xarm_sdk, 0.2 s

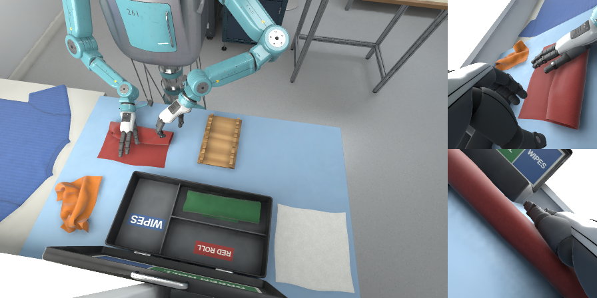R 480 -39 816, 46 7 -88, 88 12 47, 30, tips 57 104 74, 27 144 96, 4 153 102. L 456 144 948, 10 -10 -99, -70 70 -14, 60, tips 15 -9 124, 22 -84 126, 4 -84 125. Base. Camera 894 385 1683, -46 -4 -89, -14 99 3
right.set_servo_cartesian([479.9, -38.9, 816.0, 152.1, -0.4, 97.8])
right.set_gripper_position(266)
right.move_thumb(57.2, 103.5, 74.0)
right.move_index(26.6, 143.8, 96.5)
right.move_middle(3.9, 153.4, 101.9)
left.set_servo_cartesian([455.6, 143.6, 947.7, -171.8, 0.0, -135.2])
left.set_gripper_position(528)
left.move_thumb(15.1, -9.5, 124.4)
left.move_index(21.6, -84.1, 125.7)
left.move_middle(4.0, -84.2, 125.3)
base.move(0.0, 0.0, 0.0)

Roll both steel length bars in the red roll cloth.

right.set_servo_cartesian([492.1, -39.9, 813.0, 152.0, 0.0, 97.8])
right.set_gripper_position(270)
right.move_thumb(56.1, 103.6, 75.0)
right.move_index(26.7, 143.0, 97.2)
right.move_middle(3.9, 153.0, 102.2)
left.set_servo_cartesian([456.4, 143.6, 947.0, -171.8, 0.0, -135.2])
left.set_gripper_position(529)
left.move_thumb(15.0, -9.4, 124.4)
left.move_index(21.5, -84.4, 125.7)
left.move_middle(4.1, -84.7, 125.3)
base.move(0.1, 0.2, 0.0)
